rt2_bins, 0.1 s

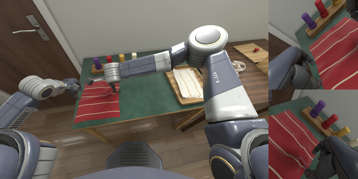R 466 126 69, -4 -2 -100, 95 32 -4, 27, tips 15 17 125, 15 76 125, 7 44 74, -10 40 66, -21 39 60. L 420 321 69, 0 0 -100, -100 -4 0, 26, tips 15 -18 124, 15 -75 126, 6 -43 74, -10 -41 66, -21 -39 60. Base. Head 0 55. Camera 105 2 555, 57 0 -82, 0 -100 0

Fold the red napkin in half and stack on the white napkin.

0 126 128 128 129 126 128 182 128 128 128 128 128 128 128 128 128 128 128 128 128 128 128 128 128 128 128 128 128 186 128 128 128 128 128 128 128 128 128 128 128 128 128 128 128 128 128 128 128 128
